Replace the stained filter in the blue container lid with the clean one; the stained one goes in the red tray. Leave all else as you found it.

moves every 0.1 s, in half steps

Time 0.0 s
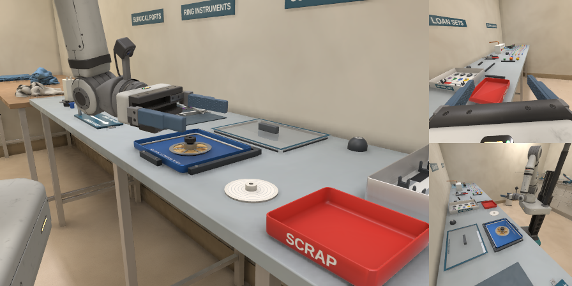C517 R498527372587508451450503413110e437433379

R500500500500500500460
R498502512510502500460
R496506530526502500460
R494512556553508494460
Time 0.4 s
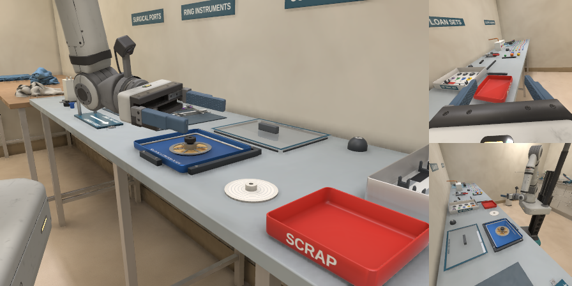C517 R498528376586514451449514415094e436432378

R491518579584516485460
R488520595602526481460
R487522600606532482467
R486522601605540484500
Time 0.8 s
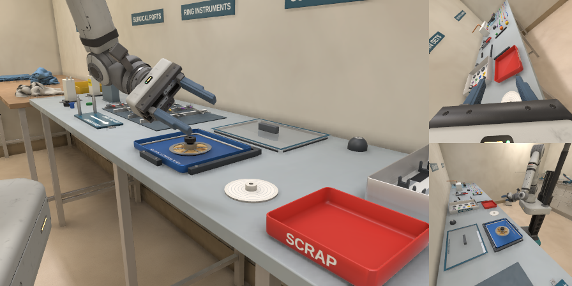C517 R495532396580539454442570459058e432430377

R487522602602546484500
R486520604598552486500
R486520601594558488500
R483520602591564491500
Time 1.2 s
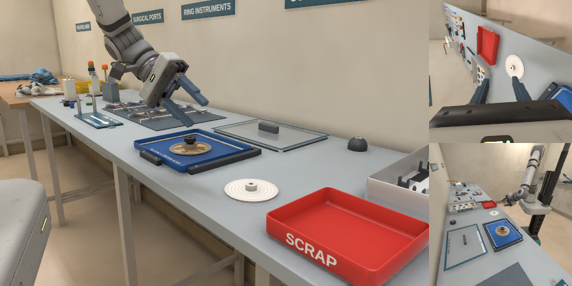C517 R492536417567563461449578537047e432432379

R485520603587570493500
R485518603582576496500
R485518603577582500500
R485520606571586500500
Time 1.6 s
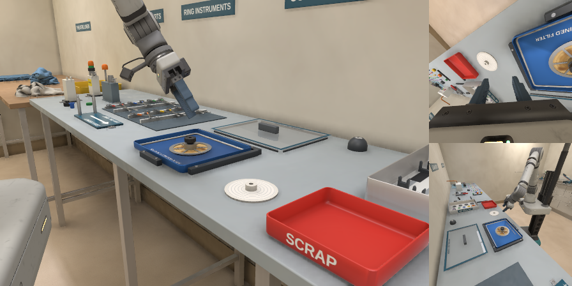C517 R489540439549582471489539591047e435436385

R484520610566590501500
R481524610562594503500
R482530606556596506500
R484534594551598513500
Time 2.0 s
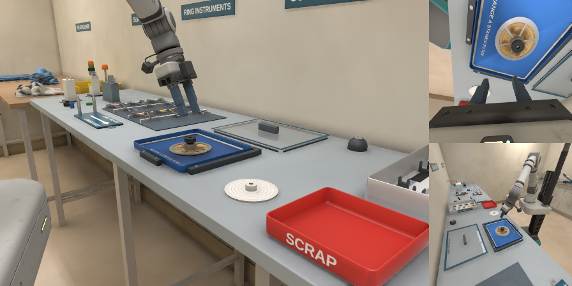C517 R485545462530594482553499585047e439445394

R485538580545600518500
R487540561539604521500
R488542544533606523500
R492536527524588521500
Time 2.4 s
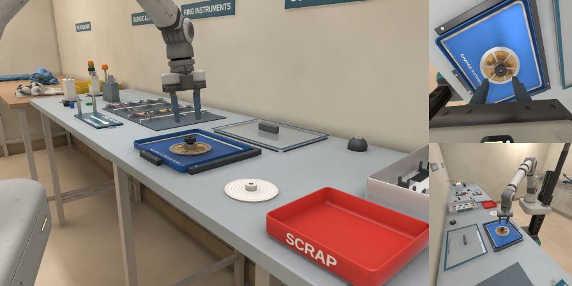C517 R483554474507600496597494525047e445453400

R494528511515560517500
R496518502507532511500
hold
R500500500502502501500
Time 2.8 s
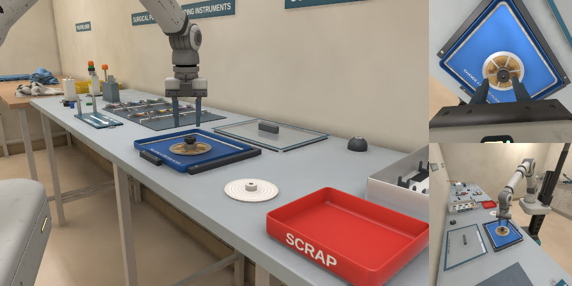C517 R482557475500600500600500505047e448455400

hold
R500500500500500500496
R504510498
R507522495500502500500
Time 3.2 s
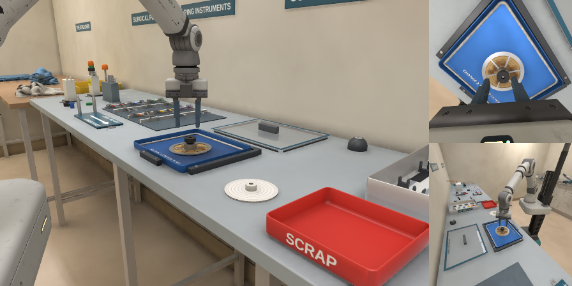C517 R483558474500600500600500504043e448455400

R509532492
R508540493
R505538497
R504528498
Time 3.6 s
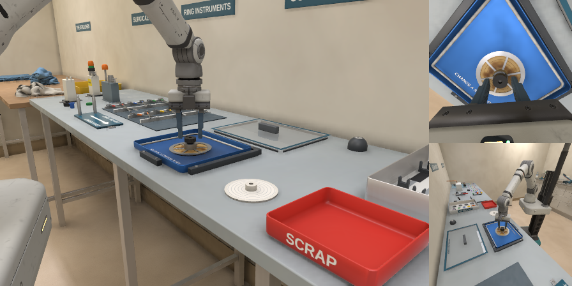C517 R484566473500600500600500504043e450458402

R501516498
R500510500
hold
hold
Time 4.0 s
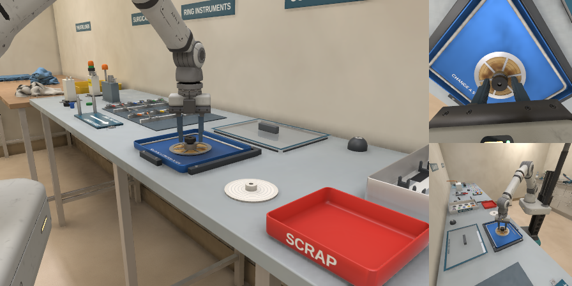C517 R484567473500600500600500504043e450459402

R498500499500502500460
R498500499500502500460
R500500500500500500460
R500498500500500500467
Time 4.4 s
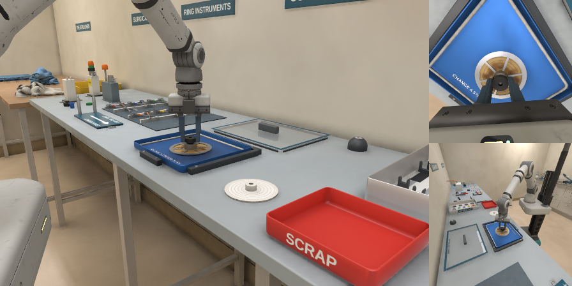C517 R484568473500600500600500503030e450459402

hold
hold
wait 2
R502498501501454498500
R502498501501408498500
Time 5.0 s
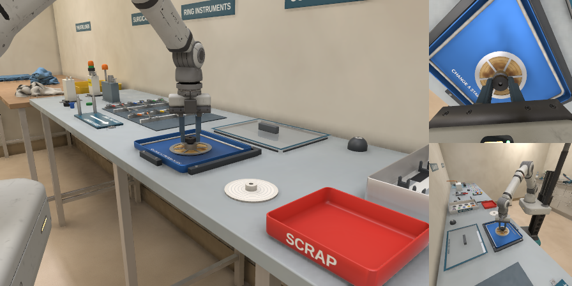C517 R484568473500600500597500524030e450459402

R502498501501386498500
R502498501503386500500
R502498501503386500500
R502498501503386500500
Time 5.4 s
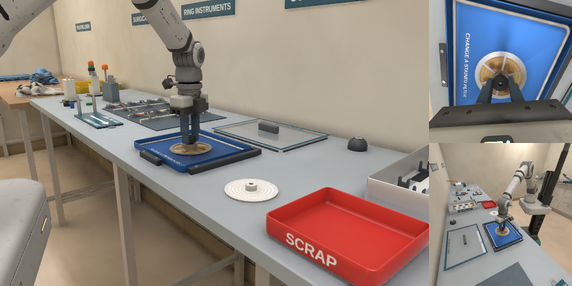C517 R484567473500600499549501587030e450459403

R502498501504386501500
R502498501504386501500
R502498501504386501500
R502498501504386501500
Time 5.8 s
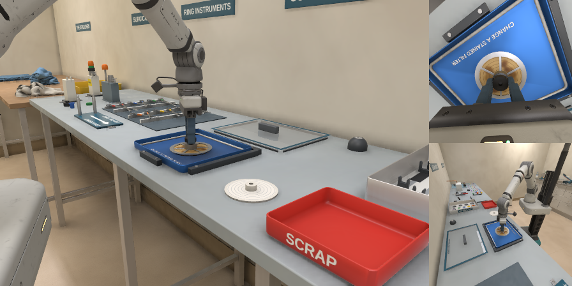C517 R484567473500600499469501595030e450459403

R502498501504386501500
R500498500504386501500
R500498500504386501500
R499498502506386502500
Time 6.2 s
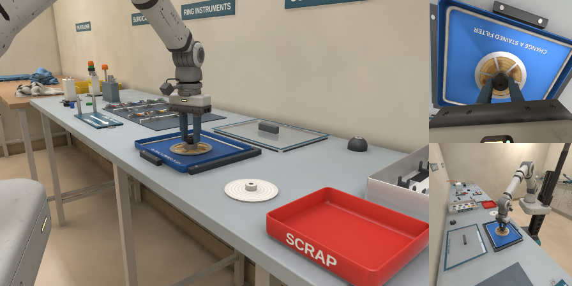C517 R484567473501600499409501542030e450459403

R499498502505386504500
R499498502503386502500
R499498502503386502500
R499498502502386504500
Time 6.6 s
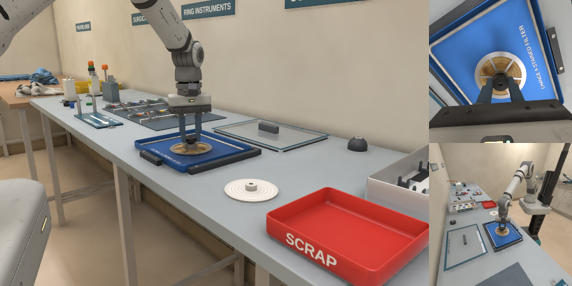C517 R484567473501600500407501462030e450459403

R500498500502386504500
R498498499502386504500
R498498499500386503500
R498498499500386503500
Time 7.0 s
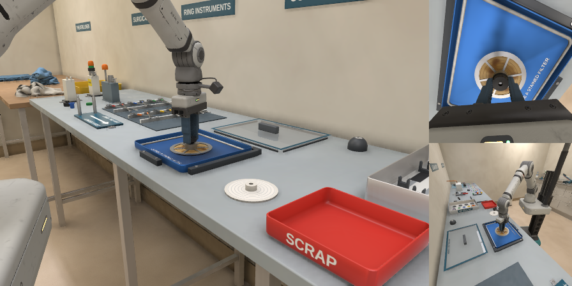C517 R484567474501600500465500406030e450459402

R498498499500386503500
R498498499502386501500
R498498499502386501500
R498498499502394501510
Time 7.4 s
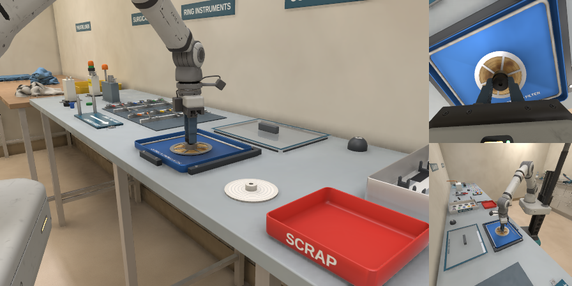C517 R484567473500600500544499410030e450459403

R500498500502432501507
R500498500502474501500
hold
R500500500500508500500
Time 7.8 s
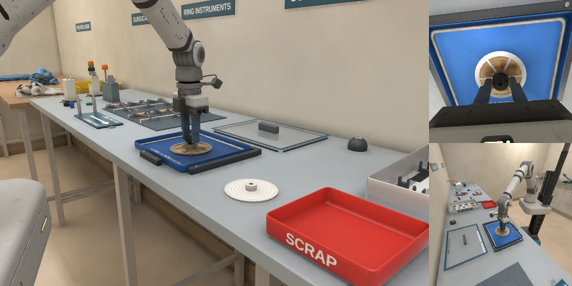C517 R484567474500600500561500421037e450459402

R498500499500546500500
R498500499500586500500
R500500500497608500500
R500500500497614500500
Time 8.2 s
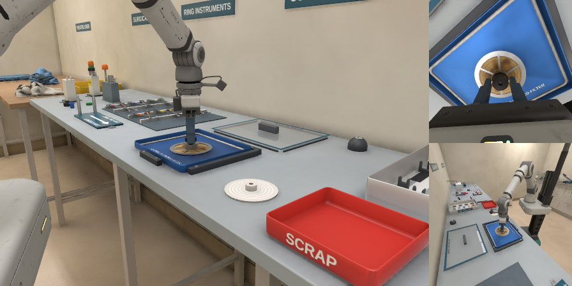C517 R484567473500600499504499400037e450459402

R500500500498614499500
R500498500498614499500
R500498500499614502500
R500500500499614502500
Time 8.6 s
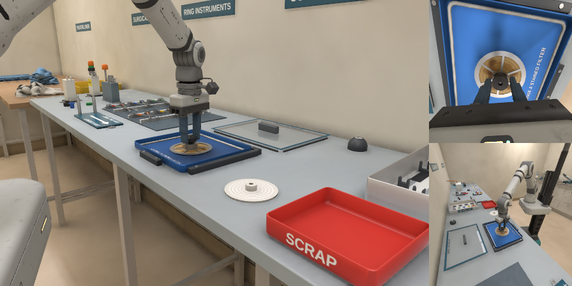C517 R484567474499600500429499429037e450459402

R501500498498614499500
R500500500498614499500
R500500500498612499500
R500500500499612502500
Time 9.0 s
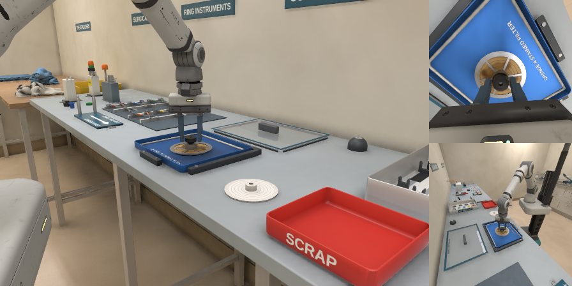C517 R484567473500600500400500503037e450459402

R498500499499614502500
R500500500497614500500
R500498500498614499500
R500498500498614499500
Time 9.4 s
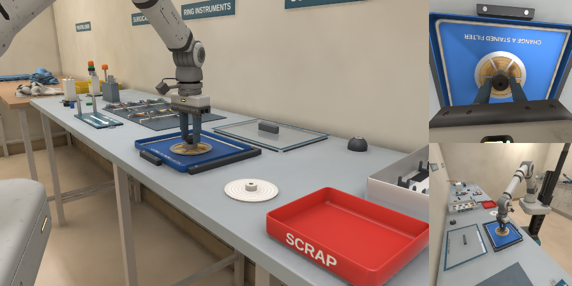C517 R484567473500600500434500575037e450459402

R498498499500614500500
R500500500499614502500
R500500500499614502500
R500500500497614500500
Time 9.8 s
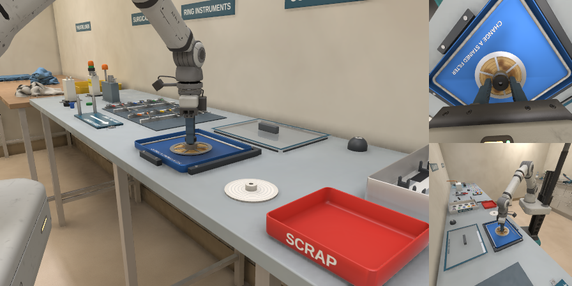C517 R484567473500600500511500599037e450459402

R500500500498614499500
R500500500498612499500
R500500500498612499500
R500500500498614499500
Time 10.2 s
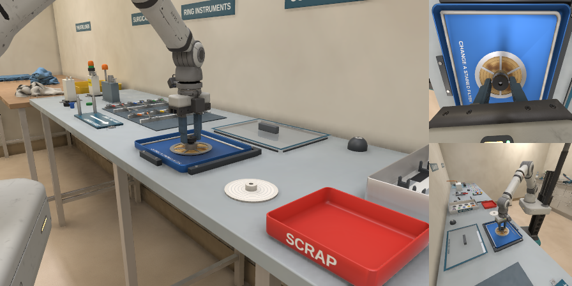C517 R484567473500600500580500560037e450459402

R500500500500614500500
R500498500500606500500
R500498500500568500500
R500500500500528500500
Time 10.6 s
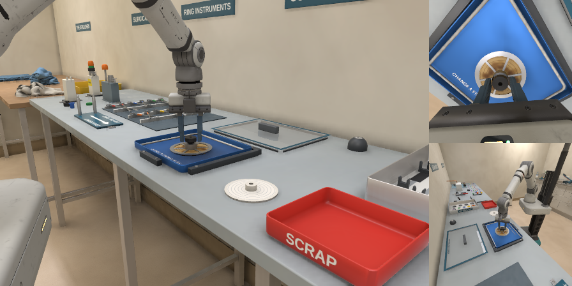C517 R484567474500600500600500504037e450459402

hold
R500500500500500500463
hold
hold
hold
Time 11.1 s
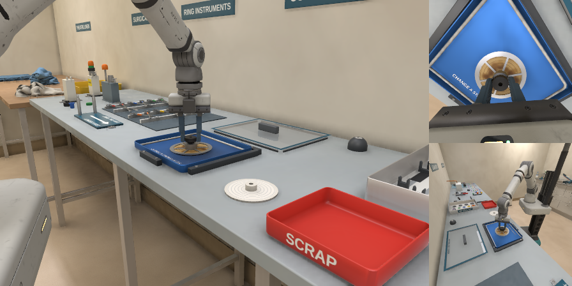C517 R484567474500600500600500503029e450459402

hold
hold
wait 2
R498498499500454500500
R498498499500408500500
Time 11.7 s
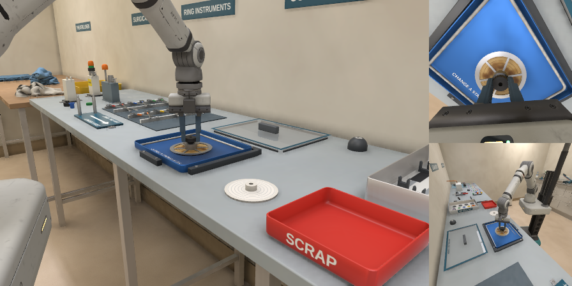C517 R484567474500600500599500514029e450459402

R498498499502388501500
R500498500502386501500
R500498500502386501500
R500498500502386501500
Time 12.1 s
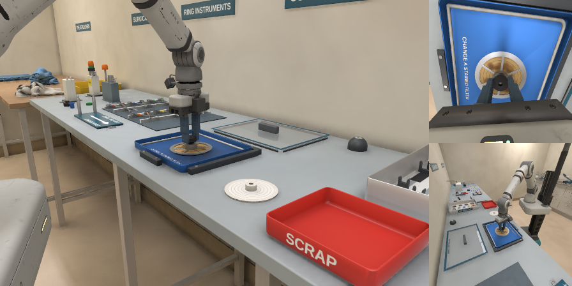C517 R484567474501600500557500582029e450459403

R500498500502386501500
R500498500503386502500
R500498500503386502500
R500498500503386502500
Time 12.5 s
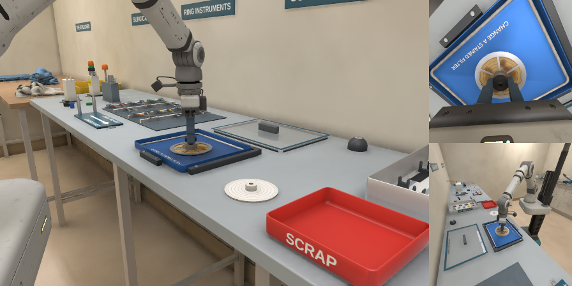C517 R484567473500600500479501598029e450459403

R500498500503386502500
R500498500503386502500
R500498500503386502500
R500498500503386502500
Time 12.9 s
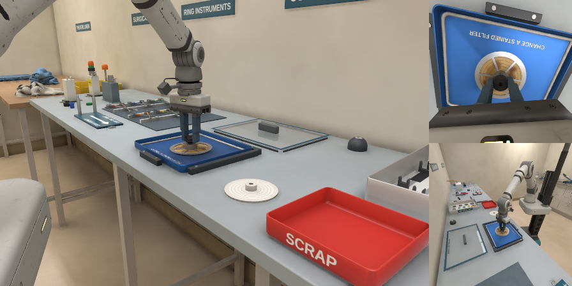C517 R484567473501600499414501551029e450459403

R500498500503386502500
R500498500503386502500
R500498500503386505500
R500498500503388505500
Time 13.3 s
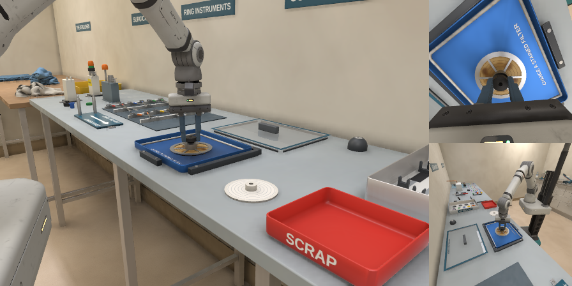C517 R484567473501600499404501472029e450459403

R500498500502388504500
R498498499502386504500
R498498499502386504500
R498498499500386503500
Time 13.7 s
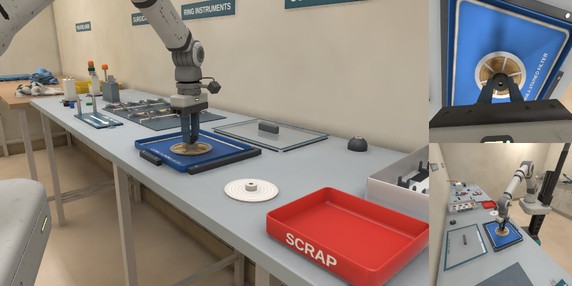C517 R484567473501600500455500411029e450459402

R498498499500386503500
R498498499500386503500
R498498499500386503500
R498498499500394503510
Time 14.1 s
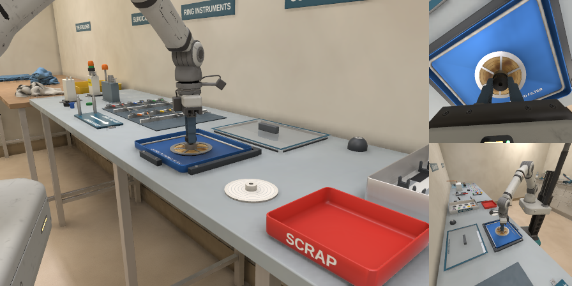C517 R484567474501600500535499406029e450459402

R498498499500432503508
R498498499500472503500
hold
R500500500499508502500
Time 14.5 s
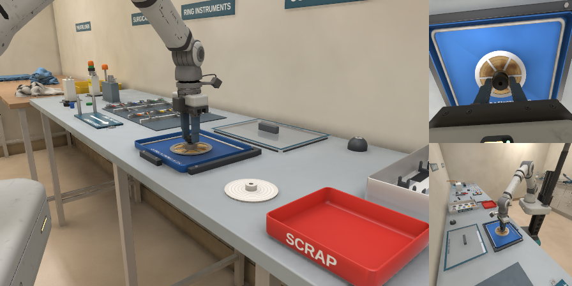C517 R484567473500600500562500421037e450459402

R500500500500546500500
R500500500500588500500
R500500500500610500500
R500500500497614500500
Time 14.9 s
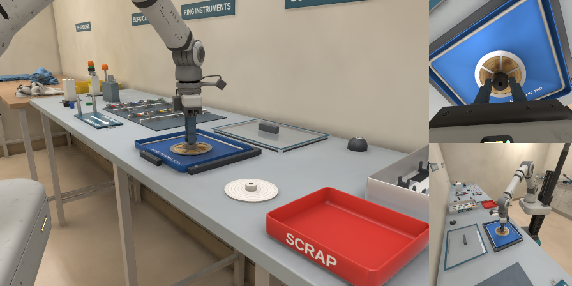C517 R484567473500600500514500401037e450459402

R500500500497614500500
R500500500497614500500
R500500500498612499500
R500500500498612499500
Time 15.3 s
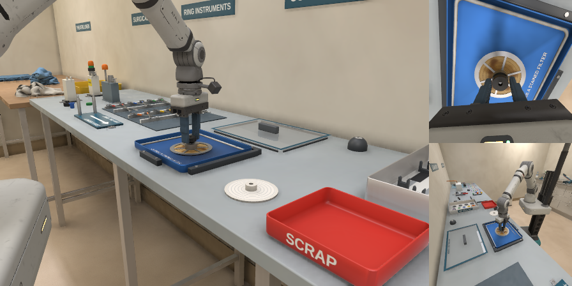C517 R484567473500600500437500422037e450459403

R498498499500614500500
R500498500500614500500
R500498500497614500500
R500500500497614500500
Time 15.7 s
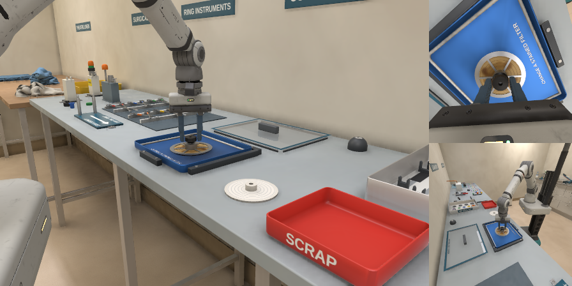C517 R484567473500600500400500493037e450459402

R500500500500614500500
R500500500500614500500
R500500500497614500500
R500500500497614500500
